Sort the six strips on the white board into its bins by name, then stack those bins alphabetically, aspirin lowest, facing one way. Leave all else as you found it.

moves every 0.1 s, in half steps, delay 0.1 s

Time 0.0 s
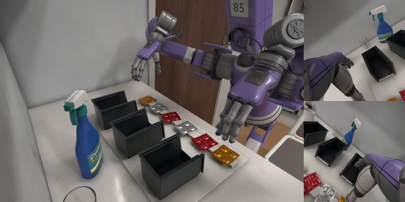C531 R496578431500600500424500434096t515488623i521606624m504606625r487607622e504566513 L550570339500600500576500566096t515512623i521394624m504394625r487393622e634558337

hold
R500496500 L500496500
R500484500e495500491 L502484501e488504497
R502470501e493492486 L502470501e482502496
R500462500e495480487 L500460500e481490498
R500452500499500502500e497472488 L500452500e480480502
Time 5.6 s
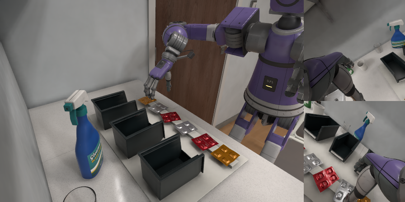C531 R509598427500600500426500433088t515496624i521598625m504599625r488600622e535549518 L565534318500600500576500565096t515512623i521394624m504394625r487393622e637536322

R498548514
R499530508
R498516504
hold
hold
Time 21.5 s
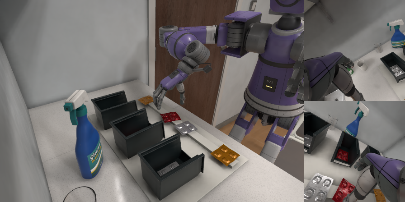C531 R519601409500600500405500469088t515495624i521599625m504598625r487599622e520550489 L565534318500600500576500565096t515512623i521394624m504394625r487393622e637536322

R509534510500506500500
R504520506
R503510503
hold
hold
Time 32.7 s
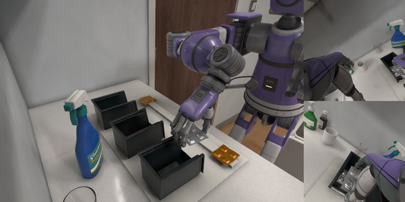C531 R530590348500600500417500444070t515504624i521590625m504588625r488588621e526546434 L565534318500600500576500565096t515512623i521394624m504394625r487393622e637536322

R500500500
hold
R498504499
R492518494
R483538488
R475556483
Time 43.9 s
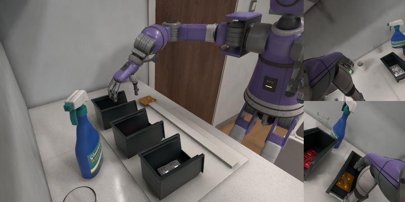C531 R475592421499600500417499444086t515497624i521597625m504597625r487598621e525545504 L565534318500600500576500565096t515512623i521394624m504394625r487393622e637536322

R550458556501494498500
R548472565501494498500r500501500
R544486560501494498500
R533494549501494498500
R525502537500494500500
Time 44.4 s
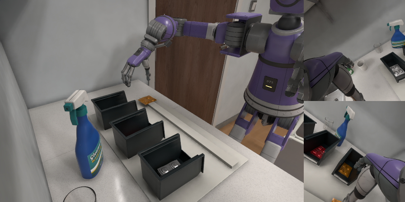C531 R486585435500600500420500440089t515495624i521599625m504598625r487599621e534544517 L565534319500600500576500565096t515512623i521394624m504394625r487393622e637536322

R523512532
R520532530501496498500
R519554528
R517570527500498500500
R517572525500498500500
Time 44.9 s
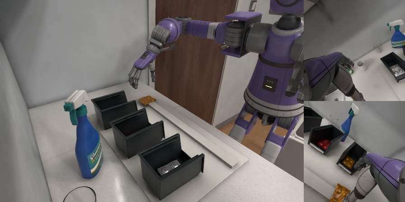C531 R492594443500600500422500438089t515495624i521599625m504598625r487599621e542544526 L565534318500600500576500565096t515512623i521394624m504394625r487393622e637536322

R516564522500498500500
R513548516500498500500
R507530509
R504518506
R502510505
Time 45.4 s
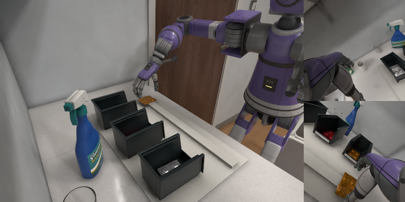C531 R495607448500600500423500436089t515495624i521599625m504598625r487599621e546544530 L565534318500600500576500565096t515512623i521394624m504394625r487393622e637536322

R501504503500498500500
R500500500
hold
hold
R498524499
R500546500t500503500i500497500m500497500r500497500
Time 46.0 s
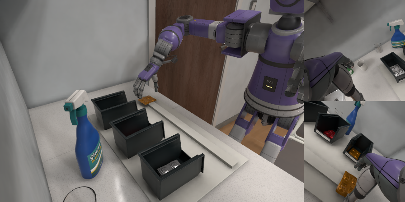C531 R495608448500600500423500436089t515495624i521599625m504598625r487599621e546544530 L565534318500600500576500565096t515512623i521394624m504394625r487393622e637536322

R500548500t500506500i500494500m500495500r500495500
R500536500m500495500r500495500
R500522500t500505500i500495500m500495500r500495500
Rt500505500i500495500m500495500r500495500
Rt500505500i500497500m500499500r500496500
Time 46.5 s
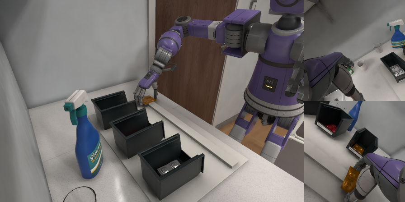C531 R495618448500600500423500436077t515501624i521592625m504593625r487594621e544545528 L565534318500600500576500565096t515512623i521394624m504394625r487393622e637536322

Rt500505500i500497500m500499500r500494500
Rt500506500i500497500m500499500r500499500
hold
R500494500r500499500
R499470497
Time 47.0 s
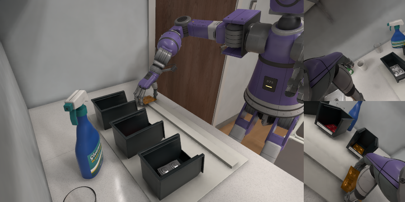C531 R495618448500600500423500436071t515504624i521590625m504590625r487591621e544545528 L565534318500600500576500565096t515512623i521394624m504394625r487393622e637536322

R497444492t499504501
R488420482500502500500t499503500r500499500
R481406474i500498500
R480406472500504500500t500505500
R481416472i500497501
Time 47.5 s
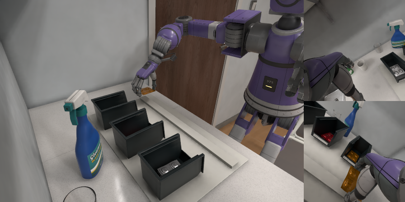C531 R493602444500600500423500437072t515503624i521590625m504590625r487591621e543544528 L565534318500600500576500565096t515512623i521394624m504394625r487393622e637536322

R481440472500504500500
R480460472
R478482466500504500500
R474498460500504500500e464496463
R465508450500506500500i500497500
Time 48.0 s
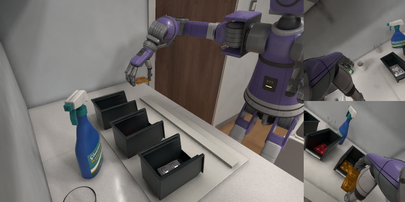C531 R487587436500600500420500439071t515504624i521590626m504590625r487591621e536544521 L565534318500600500576500565096t515512623i521394624m504394625r487393622e637536322

R456510440500508500500
R464516447500506500500
R472510459499504502500
R483504475
R490502487500502500500
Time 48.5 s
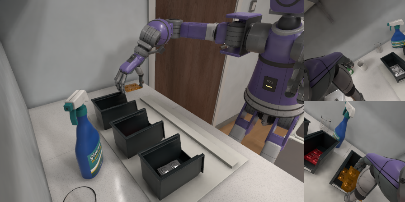C531 R478590423500600500417500444071t515504624i521589626m504590625r487591621e527544507 L565534318500600500576500565096t515512623i521394624m504394625r487393622e637536322

hold
hold
R500500500499500502500
hold
hold
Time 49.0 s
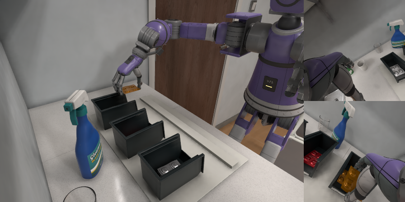C531 R477590421500600500417500444071t515504624i521589626m504590625r487591621e526544505 L565534318500600500576500565096t515512623i521394624m504394625r487393622e637536322

R492520494
R481540488
R473558482
R468568479
R466572479
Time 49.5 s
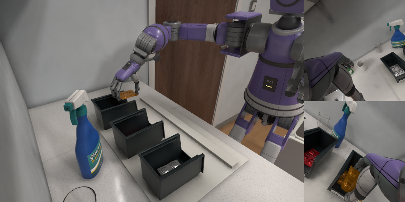C531 R473597419500600500417500444071t515504624i521589626m504590625r487591621e525547502 L565534318500600500576500565096t515512623i521394624m504394625r487393622e637536322

R470568478
R475556483
R480546487t500504500i500498500
R484534491t500501500i500499500
R490520493t500499500i500501500m500501500r500501500
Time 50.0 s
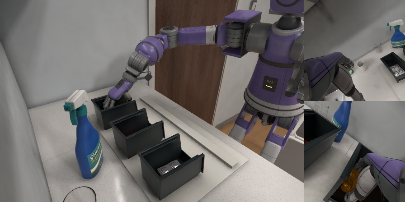C531 R465615414500600500417500444071t515504624i521590625m504590625r487591621e521553492 L565534318500600500576500565096t515512623i521394624m504394625r487393622e637536322

R495510496t500499500i500501500m500502500r500502500
Rt500498500i500502500m500503500r500503500
Rt500498500i500503500m500503500r500503500
Rt500494500i500506500m500506500r500505500
Rm500504500
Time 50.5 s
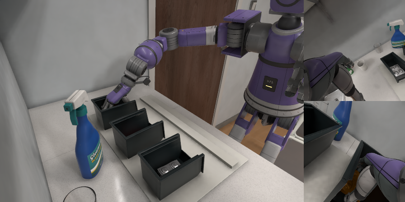C531 R465617413500600500417500444076t515501624i521592625m504593625r487594621e521554491 L565534318500600500576500565096t515512623i521394624m504394625r487393622e637536322

Ri500503500
R500496500t500499500
R503474503
R507448505t500505501i500498500m500497500r500497500e501474513
R520428513t500510500i500492500m500492500r500491500
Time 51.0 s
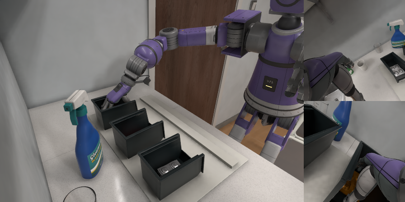C531 R465615413500600500417500444086t515496624i521597626m504597625r487597621e521553492 L565534318500600500576500565096t515512623i521394624m504394625r487393622e637536322

R536418522t500513500i500489500m500488500r500487500
R542418529t500511500i500489500m500488500r500487500
R538430527t500512500i500489500m500488500r500488500
R532444522t500511500i500489500m500488500r500488500
R524456515501502498500t500510500i500488500m500489500r500489500
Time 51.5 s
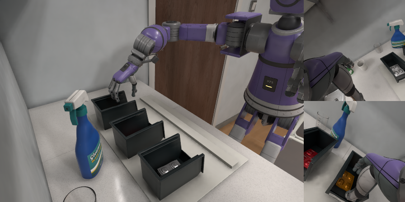C531 R473595419499600500417499444057t515511624i521583626m504582625r487582621e524546502 L565534318500600500576500565096t515512623i521394624m504394625r487393622e637536322

R509470508501510498500t500508500i500495500m500495500r500495500
R498478506501518498500t500502500i500495500m500496500r500497500
R488484502500522500500t500503500i500497500
R485488500500522500500i500496499
R485492500500526500500t501511498i500493499m500496499
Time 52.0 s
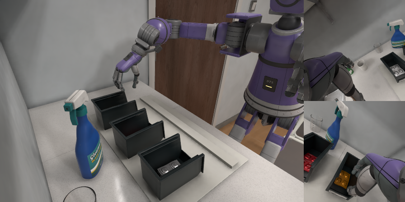C531 R475587421500600500411500454035t515521624i521572626m504571625r487572621e525544503 L565534318500600500576500565096t515512623i521394624m504394625r487393622e637536322

R482496501500530500500t500502500i500499500m500499500
R476498500500540500500t500499500i500502500m500501500
R471498501500548500500
R470502500502552501500i500502500e484492452
R470504500502552501500
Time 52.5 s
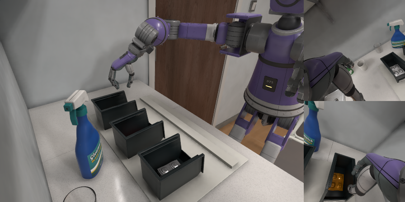C531 R469585421500600499401500486031t515524624i521570625m504570625r487571621e522543496 L565534318500600500576500565096t515512623i521394624m504394625r487393622e637536322

R470504500500552500500
R471510501500554500500
R470510500502554501500
R467512501502556501500
R470512500500550500500
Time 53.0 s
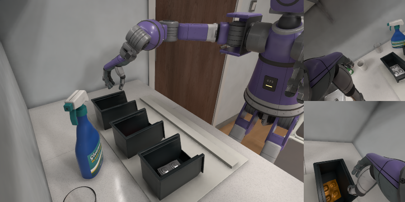C531 R461587422500600500406500535033t515523624i521571625m504571625r487571621e518543481 L565534318500600500576500565096t515512623i521394624m504394625r487393622e637536322

R476510500500542500500
R482506501502532501500
R487504501501524503500
R491504500499516502500
R494502499500508500500
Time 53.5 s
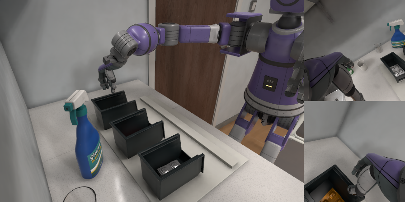C531 R455589422500600500426500567033t515523624i521571625m504571625r487571621e518543466 L565534318500600500576500565096t515512623i521394624m504394625r487393622e637536322

hold
hold
hold
R499520502
R500542500
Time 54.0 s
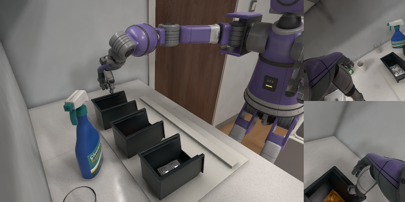C531 R454589422500600500428500569033t515523624i521571625m504571625r487571621e518544464 L565534318500600500576500565096t515512623i521394624m504394625r487393622e637536322

R498554499
R498550499t500502500i500498500m500497500r500498500
R500540500t500504500i500499500m500499500r500497500
R500528500t501515497i500493499m500496499
R500514500t500501500i500499500m499500500
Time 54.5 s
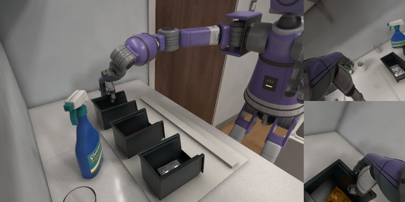C531 R454601422500600500428500569030t515525624i521570625m504569625r487570621e518549464 L565534318500600500576500565096t515512623i521394624m504394625r487393622e637536322

Rt501509498i500494499m500496499
Rt500494502i500501501m500499501
Rt500498501i500499500m500498500r500498500
R500500500t499500502i500498501m500496501r500495500
Rt500504500i500496500m500495500
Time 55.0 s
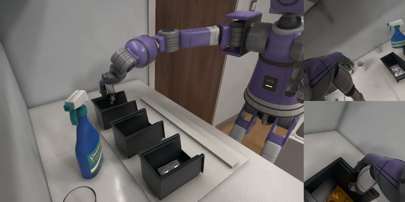C531 R454603422500600500428500569022t515530624i521566625m504567625r487568621e518550464 L565534318500600500576500565096t515512623i521394624m504394625r487393622e637536322

Rt500505500i500496500m500495500r500495500
Rt500506500i500495500m500494500r500495500
Ri500495500m500495500r500495500
Rt500505500i500495500m500495500r500495500
Rt500505500i500495500m500494500r500495500
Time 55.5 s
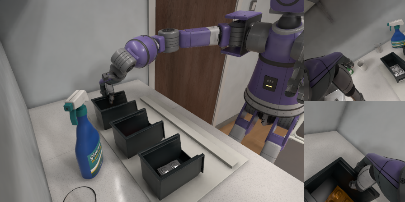C531 R454603422500600500428500569008t515536625i521560625m504558626r487560621e518550464 L565534318500600500576500565096t515512623i521394624m504394625r487393622e637536322

Rt500505500i500495500m500495500r500495500
Rt500502500i500495500m500495500r500495500
Rt501509497i500495498m500498499r500494500
Rt503525489i499487494m500494497
Rt505539478i498479489m501491494
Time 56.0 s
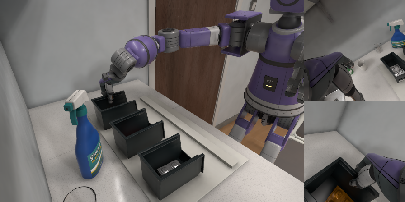C531 R454603422500600500428500569000t515539625i521555626m504552626r487552622e518550464 L565534318500600500576500565096t515512623i521394624m504394625r487393622e637536322

Rt505540475i498476487m501488492r502494497
Rt505539476r502493497
Ri498475487
Rm501488494r500496498
hold
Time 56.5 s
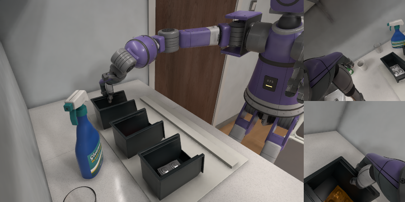C531 R454603421500600500428500569000t516543624i520555625m504552624r488548621e518550464 L565534318500600500576500565096t515512623i521394624m504394625r487393622e637536322

hold
R501482498
R505460493
R512438483
R518422473500498500500
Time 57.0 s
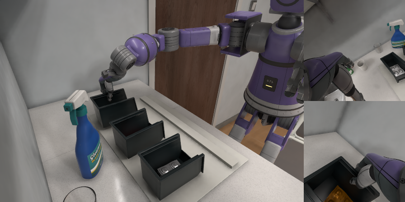C531 R454599421500600500428500569000t517543624i521555625m506552625r487548621e518548464 L565534318500600500576500565096t515512623i521394624m504394625r487393622e637536322

R522414468
R525412467
R522420468500498500500
R520436469
R522454468
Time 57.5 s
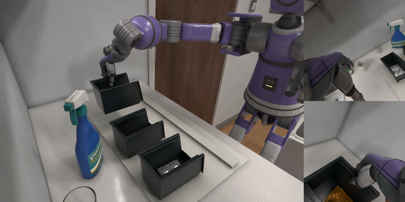C531 R460577413500600500427500568000t517543624i521555625m506552625r487548621e519538459 L565534318500600500576500565096t515512623i521394624m504394625r487393622e637536322

R523474466501498498500t503538477r501496498
R524490465
R528498460500498500500e506488476
R537506446498496499500e508480471
R547508433498496499500e515472461
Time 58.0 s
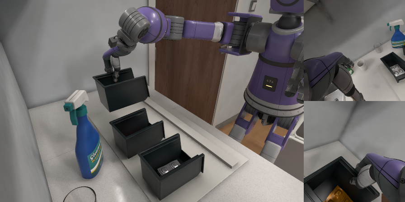C531 R466571404500600500426500567000t516543624i521555625m506552625r487548621e520534453 L565534318500600500576500565096t515512623i521394624m504394625r487393622e637536322

R547508433500496500500e518472453
R542508440500496500500e519476456
R533508453e515488465
R522504468
R515504480500498500500
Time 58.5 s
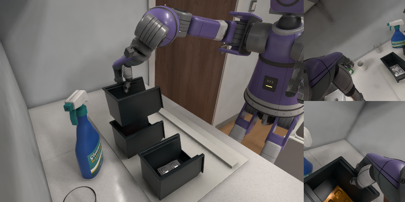C531 R478573388500600500424500565000t516543624i521555625m506552625r488548621e524528442 L565534318500600500576500565096t515512623i521394624m504394625r487393622e637536322

R507500488
hold
hold
hold
R502510501499496502500
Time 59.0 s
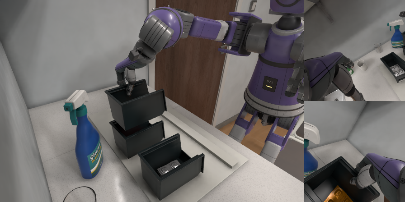C531 R480574385500600500423500564000t516543624i521555625m506552625r488548621e525528439 L565534318500600500576500565096t515512623i521394624m504394625r487393622e637536322

R503520499500494504500
R502522501501494503500
R502518501
R500514500500500500500
R500510500
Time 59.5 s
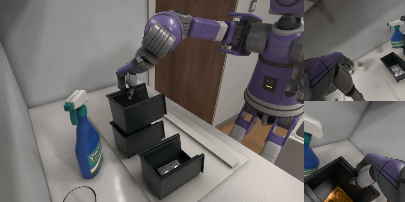C531 R480578385498600501421498561000t516543624i521555625m506552625r488548621e524530441 L565534318500600500576500565096t515512623i521394624m504394625r487393622e637536322

R500506500
R500506500t502538477i498474486
hold
hold
Rt500520491i499486494m499494497r501498499
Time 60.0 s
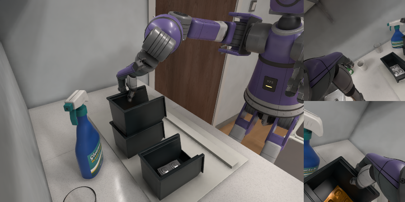C531 R480580385497600501421498561000t516543624i521555625m506552625r488548621e524531441 L565534318500600500576500565096t515512623i521394624m504394625r487393622e637536322

Rt501500500i499500500m500499500r500499500
Rt500499500i500501500m500501500r500501500
Rt500499500i500502500m501502500r500502500
Rt500499500i500502500m501503500r500503500
Rt500498499i500503500m501503500r500503500
Rt499490499i500508500m500508500r500511500
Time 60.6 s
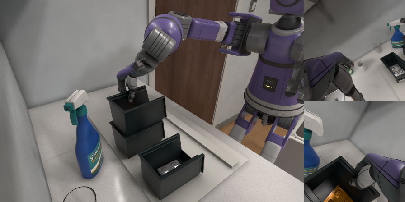C531 R480580385498600501421498561001t517540624i521557626m506554625r488550621e524531441 L565534318500600500576500565096t515512623i521394624m504394625r487393622e637536322

Rt499484499i500512500m499513500r500516501
Rt499485500i500512500m498513500r500514500
Rt499491501i500506500m498509500r500511500
Rr500506500
hold
